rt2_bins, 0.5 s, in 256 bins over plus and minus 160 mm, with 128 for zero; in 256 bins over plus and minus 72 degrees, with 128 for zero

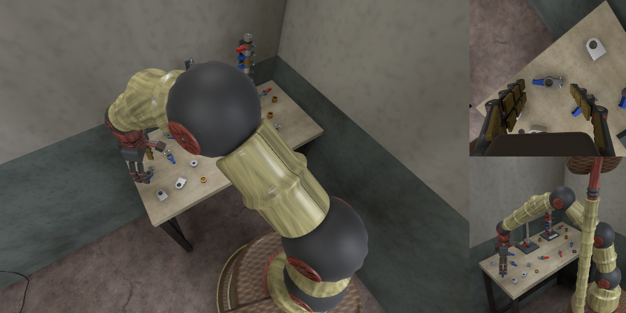R 502 387 780, 3 10 -99, 95 -32 0, 84. Base. Camera 42 178 1502, 51 -13 -85, -25 -97 0

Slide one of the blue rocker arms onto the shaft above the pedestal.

0 127 127 102 128 128 128 92 128 128 128
